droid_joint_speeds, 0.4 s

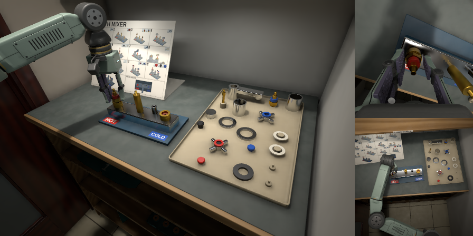R joints -71 105 79 87 75 102 136, 713 239 86, 0 0 -100, 44 -90 0, 35. Torso joints 582. Base. Camera 351 -286 403, 65 48 -59, 54 -83 -9

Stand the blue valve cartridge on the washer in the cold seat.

[0.05, 0.14, -0.12, -0.12, -0.11, 0.15, 0.04, 0.71, 0.000, 0.000, 0.000, 0.000]
